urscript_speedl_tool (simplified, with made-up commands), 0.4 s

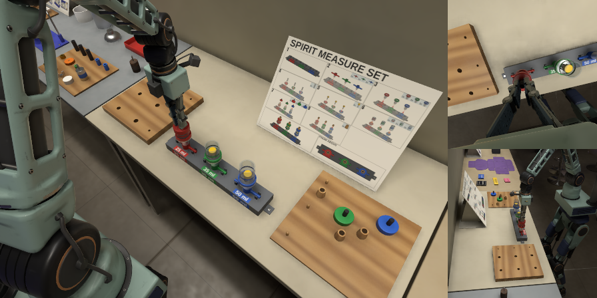R -167 589 575, 1 100 0, 75 0 -66, 10. Base. Camera 1587, -5 78 62, 100 6 0

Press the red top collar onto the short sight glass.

speedl(in_tool([0.000, 0.000, -0.003, 0.00, 0.00, 0.00]), a=5)
rq_move(255)
set_base([0.000, 0.000, 0.000])
